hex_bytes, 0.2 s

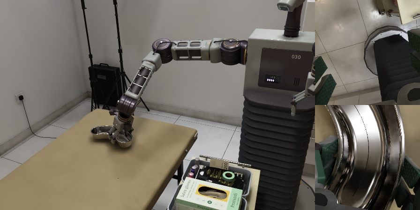R -230 838 1292, -28 90 32, 76 0 65, 85. L 509 531 895, 0 100 0, -90 0 44, 112. Camera 1596, -2 46 89, 100 4 0

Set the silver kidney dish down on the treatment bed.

7E87FF8467F28017FB5378007FF800800800800000
